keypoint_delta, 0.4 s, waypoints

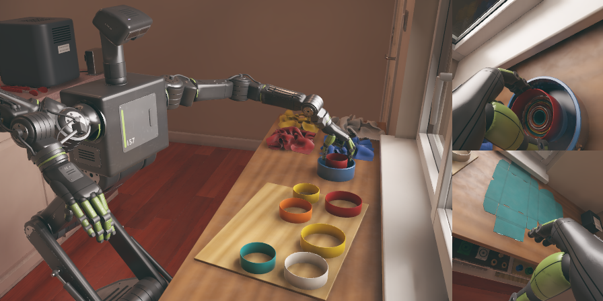R -290 492 797, 0 100 0, 87 0 -50, 96, tips 15 -12 123, 21 106 124, 4 106 125, -13 107 122, -28 104 102. L 408 657 1524, -1 100 2, -100 -1 2, 75, tips 15 -2 125, 24 -92 125, 7 -92 125, -11 -42 56, -22 -42 51. Base. Camera 728, 0 38 92, 100 1 0

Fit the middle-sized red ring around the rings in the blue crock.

R500500500 L500520500515500500486500500t500489501i500505500m500506500r500500500l500500500 B500500500
